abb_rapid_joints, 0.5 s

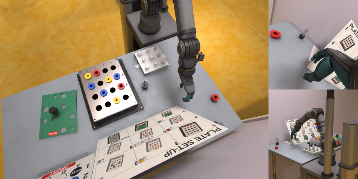R joints 2 20 -9 98 3 24 1, 572 -77 80, 0 0 -100, 98 -21 0, 46, tips 12 10 104, 18 68 105, 3 68 105. Torso joints 493. Base. Camera 684 -367 660, -35 14 -93, 39 92 -1
MoveAbsJ [1.5,20.5,-9.3,98.5,2.9,24.4,0.8], vmax, fine, tool0;
g_MoveTo 45.5;
Set_thumb [12.1,10.2,104.5];
Set_index [17.8,68.5,105.3];
Set_middle [3.1,68.2,105.0];
Set_torso [493.0];
Set_base [0.0,0.0,0.0];

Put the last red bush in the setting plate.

MoveAbsJ [-6.4,33.0,-2.7,80.9,1.6,29.3,-0.3], vmax, fine, tool0;
g_MoveTo 45.8;
Set_thumb [12.2,10.8,104.5];
Set_index [17.8,68.1,105.3];
Set_middle [3.2,68.1,105.0];
Set_base [-0.2,-0.1,0.0];
